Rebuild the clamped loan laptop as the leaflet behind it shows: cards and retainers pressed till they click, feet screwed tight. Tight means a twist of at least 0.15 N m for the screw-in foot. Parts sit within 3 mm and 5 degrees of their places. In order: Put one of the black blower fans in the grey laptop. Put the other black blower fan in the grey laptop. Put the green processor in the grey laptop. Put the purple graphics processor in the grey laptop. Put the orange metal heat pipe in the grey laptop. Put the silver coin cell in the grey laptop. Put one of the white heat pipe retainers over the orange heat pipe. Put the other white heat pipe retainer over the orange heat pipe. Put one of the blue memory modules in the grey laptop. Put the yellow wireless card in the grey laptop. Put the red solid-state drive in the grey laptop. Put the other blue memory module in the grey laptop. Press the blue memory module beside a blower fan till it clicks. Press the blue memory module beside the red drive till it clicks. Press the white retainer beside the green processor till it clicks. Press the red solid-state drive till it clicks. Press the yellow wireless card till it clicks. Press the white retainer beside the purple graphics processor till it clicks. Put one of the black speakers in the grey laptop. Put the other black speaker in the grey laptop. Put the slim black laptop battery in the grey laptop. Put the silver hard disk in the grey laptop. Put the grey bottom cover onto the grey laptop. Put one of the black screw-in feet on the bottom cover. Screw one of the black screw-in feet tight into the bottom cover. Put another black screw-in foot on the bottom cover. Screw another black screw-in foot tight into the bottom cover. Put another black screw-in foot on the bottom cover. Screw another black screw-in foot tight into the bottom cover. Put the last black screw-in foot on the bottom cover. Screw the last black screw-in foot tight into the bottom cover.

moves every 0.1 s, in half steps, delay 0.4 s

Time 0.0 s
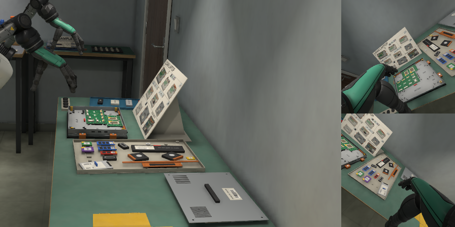C516 R415595629500600500596500527096t515488623i521606624m504606625r487607622l472604602e358582552 L401586745500600500404500473096t515512623i521394624m504394625r487393622l472396602e328598771

hold
R498494499 L498494499
R496482499501500498500e490480499 L494482498e512496501
R492466498e480460498 L492466498501500498500e516486500
R490454497e475442499 L492452498e513472497
R494450498e479438502 L494448498501500498500e512464493
R498444499501500498500e481436503 L498446499e513460491
R500454500e483440501 L500454500e507460491
R500458500e484442500 L501458498e500460494
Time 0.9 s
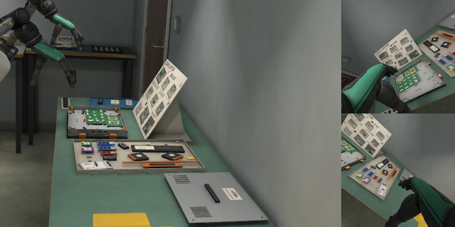C516 R414589629501600501596499527096t515488623i521606624m504606625r487607622l472604602e356578552 L400580745501600500404501472096t515512623i521394624m504394625r487393622l472396602e330596771

R500460500e485444500 L500460500e498460493
R500458500e487444501 L500458500e498460493
R501460498e487444501 L500460500e498460493
R502460499e487444501 L502460501e498460493
R502458501e489444503 L502458501e500460492
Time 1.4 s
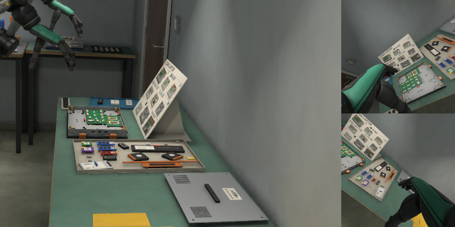C516 R413576629502600501596498527096t515488623i521606624m504606625r487607622l472604602e350562552 L400567745502600500404502472096t515512623i521394624m504394625r487393622l472396602e332586769

R502460501e489446503 L502460501e500462492
R502460501e491448504 L502462501e503464490
R502462501499500502500e493450502 L502464501e503466490
R502464501e493450502 L504464501e503466490
R502466501e493450502 L504466501499500502500e505468489
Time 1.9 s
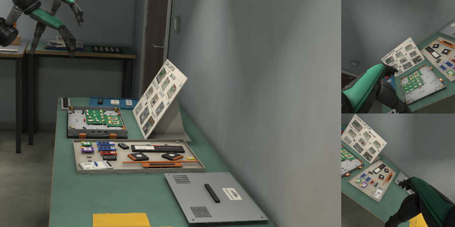C516 R413566629502600501596498527096t515488623i521606624m504606625r487607622l472604602e347546553 L400556745502600500404502472096t515512623i521394624m504394625r487393622l472396602e332575767

R502472501e494452500 L504474501e505474491
R504482501e498462499 L504484501e502482494
R504494501499500502500 L504496501e505494497
Le500500500
R502502501500500500500
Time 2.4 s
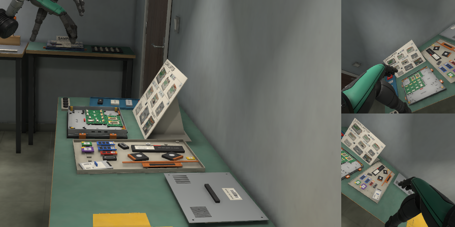C516 R414555629501600500596499527096t515488623i521606624m504606625r487607622l472604602e345533554 L401546745501600500404501472096t515512623i521394624m504394625r487393622l472396602e332565764

hold
R498494499
hold
Lr500502500
Li501500500m501500500r500520501l501508504
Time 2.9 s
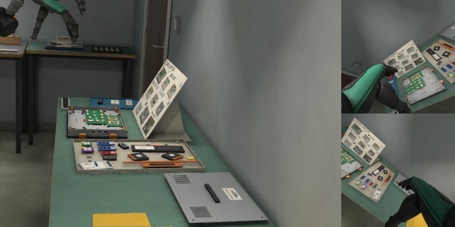C516 R415554629500600500596500527096t515488623i521606624m504606625r487607622l472604602e345528554 L402545745501600500404501472096t515512623i521394624m504394625r487393622l472396602e332564764

Li502500500r501551487l503537506
Li502500500m502500500r502562458l507561486
Lr502542447l506553460
Lr502515462l505527456
Lr501501486l501504474
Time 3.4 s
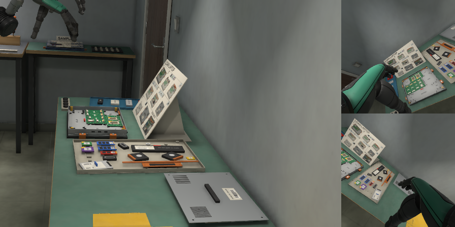C516 R415554629500600500596500527096t515488623i521606624m504606625r487607622l472604602e345528554 L401545745501600500404501472096t515512623i522395624m504394625r488406623l472401605e332563764

Ll500500491
Lr500500498
Ll500500498 B503495497
Lr500500498l500500498 B508487492
Lr500500498 B514478486
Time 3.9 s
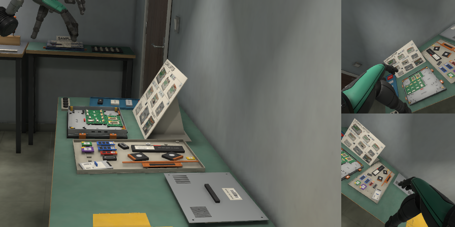C516 R415554629500600500596500527096t515488623i521606624m504606625r487607622l472604602e345528554 L401545745501600500404501472096t515512623i523394624m506394625r490460570l479462564e332563764

L510500488501500502500l500500498 B520470480
B525461474
Ll500499499 B529454470
B531449467
B533446465
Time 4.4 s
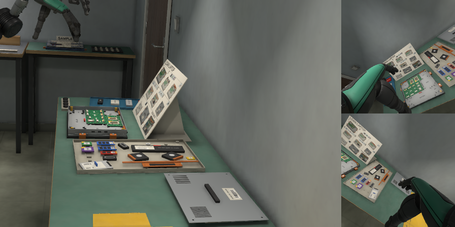C516 R419553622501600500597499524096t515488623i521606624m504606625r487607622l472604602e347528549 L409545738501600500403501475096t515512623i523394624m506394625r490460567l479462561e339563759

B535443463
B536442462
B535443463
L501498498 B534445464
B532448466
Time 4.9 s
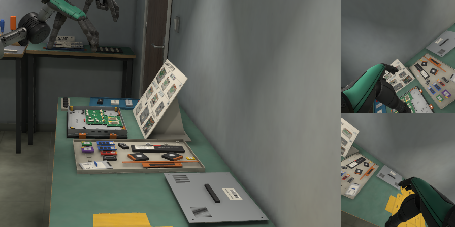C516 R438554585500600500599499512096t515488623i521606624m504606625r487607622l472604602e357528524 L442545701500600500401500487096t515512623i523394624m506394625r490460566l478461560e373563733

B529453469
B525460474
B521468479
B515476484
B510485490
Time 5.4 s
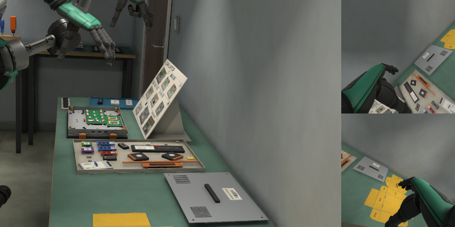C516 R453554541500600500600500499096t515488623i521606624m504606625r487607622l472604602e364528492 L473545656500600500400500500096t515512623i523394624m506394625r490460566l478461560e409563697

hold
hold
hold
hold
hold
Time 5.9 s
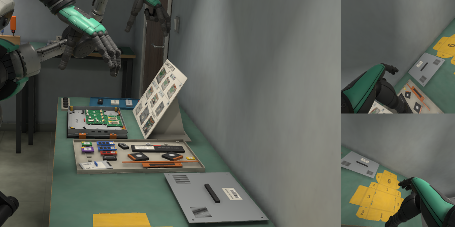C516 R459554520500600501600500493096t515488623i521606624m504606625r487607622l472604602e367528474 L485545634500600501400500507096t515512623i523394624m506394625r490460566l478461560e426563676

hold
L502502499
L504514507501506502500
L512540516503518505500
L523568523506530510500e488532528
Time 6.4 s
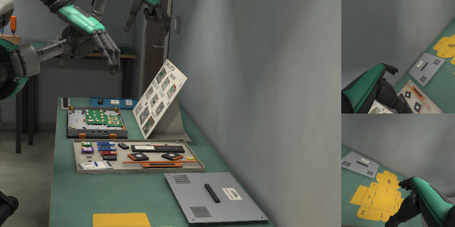C516 R458554522501600500600499493096t515488623i521606624m504606625r487607622l472604602e367528474 L485545635500600500400500506096t515512623i523394624m506394625r490460566l478461560e426563676

L531596530505540512500e479542538
L531620538503548513500e471550544
L525640544501552513500e464562546
L514650552498556508500e450560550
L505660555493554504500e442556552
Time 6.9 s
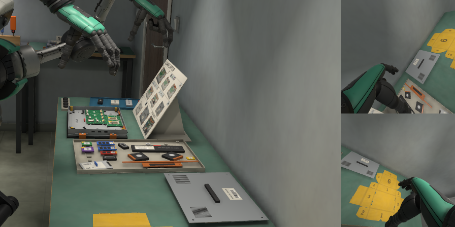C516 R458554522501600500600499493096t515488623i521606624m504606625r487607622l472604602e367528474 L488555638495600504403495522096t515512623i523394624m506394625r490460566l478461560e425567678

L494658559489550501500e432548549
L486648558487544496500e432536543
L479634559488534490500e429522538
L473620559491526489500
L471598552493520490500
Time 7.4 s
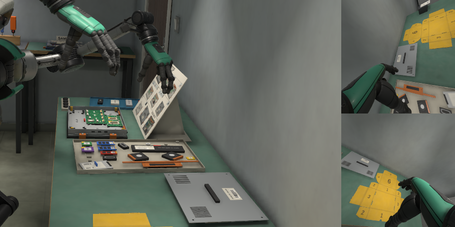C516 R458554522500600500600500493096t515488623i521606624m504606625r487607622l472604602e367528474 L492595651490599506426488566096t515512623i523394624m506394625r490460566l478461560e415582691

L475576545494514490500
L480554534498508491500
L488532521499504496500
L493512509
hold
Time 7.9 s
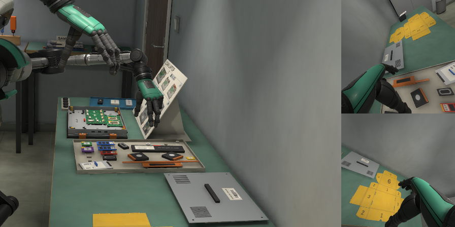C516 R458554522501600500600499493096t515488623i521606624m504606625r487607622l472604602e367528474 L487627666498600499446499584096t515512623i523394624m506394625r490460566l478461560e397588700

hold
hold
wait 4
L499506502t500496501i500508501m500504500
L499516502t500490501i500513501m500510500
L500534500t500489501i501512501m500512500
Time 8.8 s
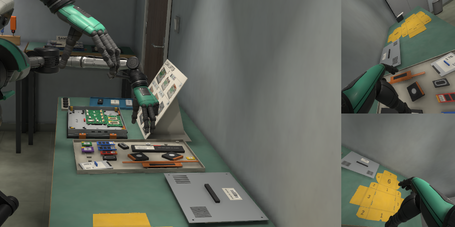C516 R458554522501600500600499493096t515488623i521606624m504606625r487607622l472604602e367528474 L485633670501600498448502585096t515512623i523394624m506394625r490460566l478461560e392588702

L500548500t500494500i501505500m500510500
L498560499t500495500i500502500m500505500
L498564499t500496501i500501500m500501500
L500552500t500488501i499506500m500504500r500499498l501500498
L500536500t500496500i500501500m500502500r500499500l501500500
L500520500t500492500i500503500m500505500r500500498l500500498
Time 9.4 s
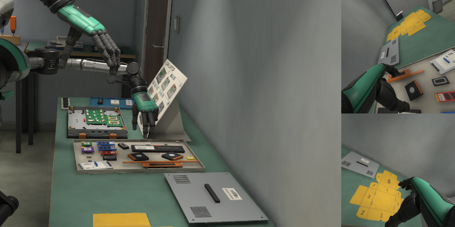C516 R458554522501600500600499493096t515488623i521606624m504606625r487607622l472604602e367528474 L485638670501600498448502585081t515502624i524407626m506405625r490460566l478461560e392589702

L500510500t500505499i500497500m500499500r500500501l500500501
L500504500
hold
hold
hold
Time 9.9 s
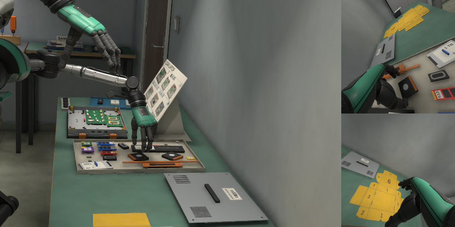C516 R458554522501600500600499493096t515488623i521606624m504606625r487607622l472604602e367528474 L485652670500600498448502586067t515493625i523411626m506410625r490460565l479461559e393592702

hold
L502504499
L505512495
L508524494
L507532496
L505532497
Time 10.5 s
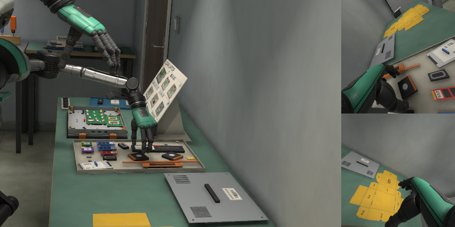C516 R458554522501600500600499493096t515488623i521606624m504606625r487607622l472604602e367528474 L485653670501600498448502586074t515497624i523409626m506409625r490460566l479461560e393592702

L502524499
L500516500
L500508500
L498506499
hold
